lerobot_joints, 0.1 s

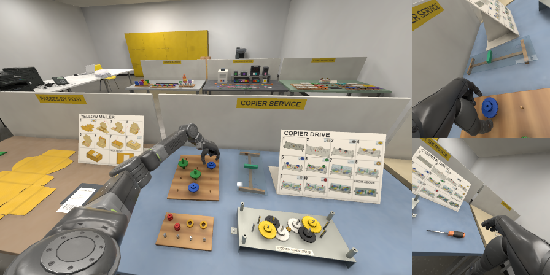R joints -31 63 45 131 57 -52 22, 406 -412 221, 42 2 -91, 91 4 42, 96, tips 15 -12 123, 21 106 124, 4 106 125, -13 107 122, -28 104 102. L joints 56 50 -40 58 82 -64 -38, 589 437 71, -1 0 -100, -87 50 0, 38, tips 15 -10 124, 15 -83 125, 6 -44 74, -10 -40 66, -22 -39 59. Torso joints 294. Base. Head 38 30. Camera 82 56 608, 66 53 -53, 62 -79 -2
{"right_j1.pos": -30.8, "right_j2.pos": 62.8, "right_j3.pos": 44.8, "right_j4.pos": 131.0, "right_j5.pos": 57.0, "right_j6.pos": -52.1, "right_j7.pos": 22.0, "right_grip.pos": 100, "right_thumb_x.pos": 15.0, "right_thumb_y.pos": -12.1, "right_thumb_z.pos": 123.1, "right_index_x.pos": 21.1, "right_index_y.pos": 105.7, "right_index_z.pos": 124.2, "right_middle_x.pos": 4.0, "right_middle_y.pos": 106.3, "right_middle_z.pos": 125.3, "right_ring_x.pos": -12.5, "right_ring_y.pos": 106.7, "right_ring_z.pos": 121.6, "right_little_x.pos": -28.2, "right_little_y.pos": 104.4, "right_little_z.pos": 102.2, "left_j1.pos": 55.7, "left_j2.pos": 50.4, "left_j3.pos": -40.2, "left_j4.pos": 57.9, "left_j5.pos": 82.4, "left_j6.pos": -63.8, "left_j7.pos": -37.6, "left_grip.pos": 40, "left_thumb_x.pos": 15.5, "left_thumb_y.pos": -10.2, "left_thumb_z.pos": 124.4, "left_index_x.pos": 15.1, "left_index_y.pos": -82.8, "left_index_z.pos": 125.4, "left_middle_x.pos": 6.4, "left_middle_y.pos": -43.6, "left_middle_z.pos": 74.1, "left_ring_x.pos": -10.3, "left_ring_y.pos": -40.0, "left_ring_z.pos": 66.0, "left_little_x.pos": -21.8, "left_little_y.pos": -39.3, "left_little_z.pos": 59.2, "t1.pos": 294.4, "forward.pos": 0.0, "left.pos": 0.0, "turn_left.pos": 0.0, "pan.pos": 38.0, "tilt.pos": 29.9}

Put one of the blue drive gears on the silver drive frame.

{"right_j1.pos": -30.8, "right_j2.pos": 62.8, "right_j3.pos": 44.8, "right_j4.pos": 131.0, "right_j5.pos": 57.0, "right_j6.pos": -52.1, "right_j7.pos": 22.0, "right_grip.pos": 100, "right_thumb_x.pos": 14.9, "right_thumb_y.pos": -12.0, "right_thumb_z.pos": 123.1, "right_index_x.pos": 21.1, "right_index_y.pos": 105.6, "right_index_z.pos": 124.3, "right_middle_x.pos": 3.9, "right_middle_y.pos": 106.3, "right_middle_z.pos": 125.3, "right_ring_x.pos": -12.6, "right_ring_y.pos": 106.7, "right_ring_z.pos": 121.6, "right_little_x.pos": -28.2, "right_little_y.pos": 104.3, "right_little_z.pos": 102.2, "left_j1.pos": 55.7, "left_j2.pos": 50.4, "left_j3.pos": -40.2, "left_j4.pos": 58.2, "left_j5.pos": 82.3, "left_j6.pos": -63.7, "left_j7.pos": -37.4, "left_grip.pos": 40, "left_thumb_x.pos": 15.4, "left_thumb_y.pos": -10.4, "left_thumb_z.pos": 124.4, "left_index_x.pos": 15.2, "left_index_y.pos": -83.3, "left_index_z.pos": 125.3, "left_middle_x.pos": 6.4, "left_middle_y.pos": -43.6, "left_middle_z.pos": 73.4, "left_ring_x.pos": -10.3, "left_ring_y.pos": -40.0, "left_ring_z.pos": 66.2, "left_little_x.pos": -21.5, "left_little_y.pos": -39.3, "left_little_z.pos": 59.3, "t1.pos": 294.4, "forward.pos": 0.0, "left.pos": 0.0, "turn_left.pos": 0.0, "pan.pos": 37.9, "tilt.pos": 29.9}
